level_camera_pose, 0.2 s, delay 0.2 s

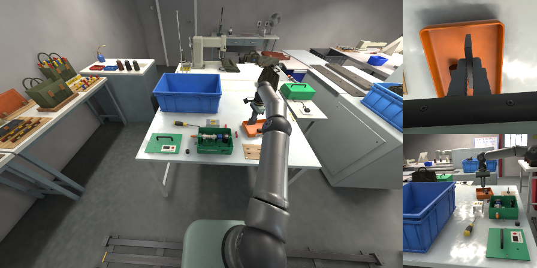R 359 597 720, 0 100 0, -14 0 99, 7. Base. Camera 704, 0 72 69, 100 0 0
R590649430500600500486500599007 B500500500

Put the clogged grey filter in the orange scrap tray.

R590658430500600500486500599005
